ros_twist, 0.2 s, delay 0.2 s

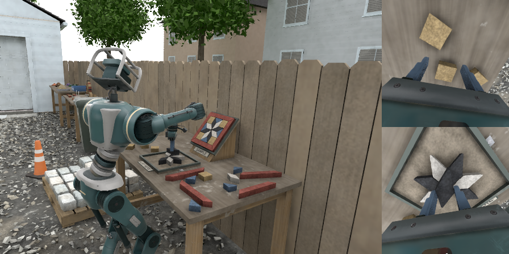R 434 -22 95, 0 -1 -100, -78 -63 0, 40. L 477 293 77, 0 -1 -100, -92 38 0, 76. Base. Camera -683 -1189 623, 72 65 -23, 68 -74 3

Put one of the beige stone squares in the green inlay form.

right_twist: {linear: {x: -0.037, y: 0.095, z: -0.031}, angular: {x: -0.03, y: 0.00, z: -0.19}}
right_gripper: {position: 0.034}
left_twist: {linear: {x: 0.002, y: 0.062, z: -0.041}, angular: {x: -0.01, y: 0.00, z: -0.02}}
left_gripper: {position: 0.076}
cmd_vel: {linear: {x: 0.000, y: 0.000}, angular: {z: 0.00}}
